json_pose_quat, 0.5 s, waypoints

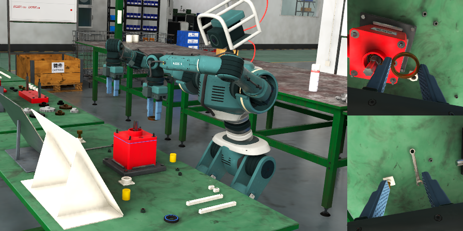R 431 -310 248, 1 0 -100, 0 100 0, 56. L 447 66 227, -1 0 -100, 0 100 0, 45. Base. Camera 1423 1582 654, -56 -80 -23, -82 56 6
{"right": {"position": [0.431, -0.310, 0.248], "rotation": [0.004, 0.001, 1.000, 0.001], "gripper": 0.056}, "left": {"position": [0.447, 0.066, 0.227], "rotation": [0.003, -0.001, -1.000, -0.001], "gripper": 0.045}, "base": [0.000, 0.000, 0.000]}

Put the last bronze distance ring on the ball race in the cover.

{"right": {"position": [0.431, -0.311, 0.247], "rotation": [0.003, 0.001, 1.000, 0.002]}, "left": {"position": [0.486, 0.001, 0.233], "rotation": [0.000, -0.002, -1.000, 0.000], "gripper": 0.041}}
